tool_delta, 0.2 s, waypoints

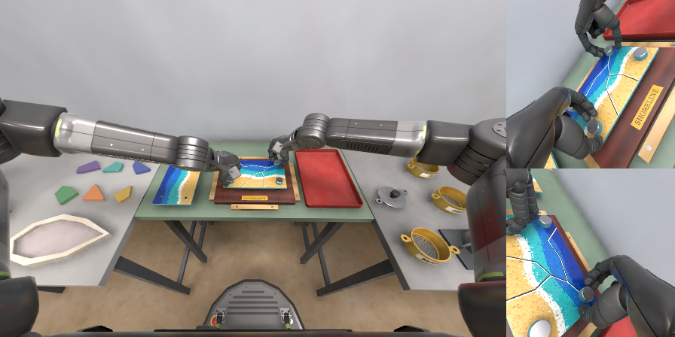R 94 458 440, 0 100 -1, -50 1 87, 31, tips 14 23 124, 24 70 125, 6 69 125, -10 41 64, -22 39 58. L -78 457 359, -1 100 0, -47 -1 -88, 32, tips 15 -23 124, 24 -70 126, 6 -70 125, -10 -41 65, -22 -40 58. Base. Head 0 46. Camera 525, 0 75 66, 100 0 0

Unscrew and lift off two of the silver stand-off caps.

R500502499499500541501t500500500i500500500m500500500r500499501l501500502 L500500500500501540501t500500500i500500500m500500500r500500501l500500500 B500500500
